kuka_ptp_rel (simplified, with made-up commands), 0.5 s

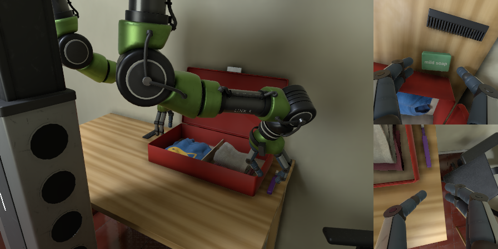R joints 39 -14 96 31 -97 39, 352 -354 117, 26 -11 -96, 10 -99 14, 36, tips 0 -27 146, 12 26 147, -12 26 147. L joints -10 2 70 -26 -39 -138, 503 177 57, -2 0 -100, 96 27 -2, 87, tips 0 51 146, 12 -52 147, -12 -53 147. Torso joints 816. Base. Camera -294 -544 527, 74 56 -39, 61 -79 2

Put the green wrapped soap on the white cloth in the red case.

R: GRIP(35.5)
L: PTP_REL {A1 -0.12, A2 2.04, A3 -6.83, A4 -3.26, A5 4.15, A6 4.09}
L: GRIP(83.8)
L: SET_thumb({thumb_x 0.0, thumb_y -4.8, thumb_z 0.0})
L: SET_index({index_x 0.0, index_y 3.2, index_z 0.0})
L: SET_middle({middle_x 0.0, middle_y 3.9, middle_z 0.0})
